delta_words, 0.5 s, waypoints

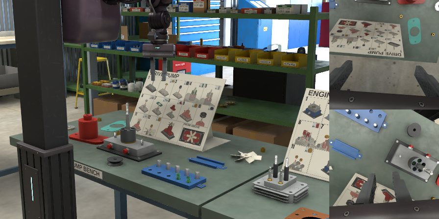R -25 277 1662, -3 99 -14, -98 0 19, 29. L -45 25 1961, 0 100 0, -74 0 68, 110. Base. Camera 574, 0 23 97, 100 1 0

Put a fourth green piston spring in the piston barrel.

R right 38 down 94 near 151 close 3 L right 1 near 1 B500500500
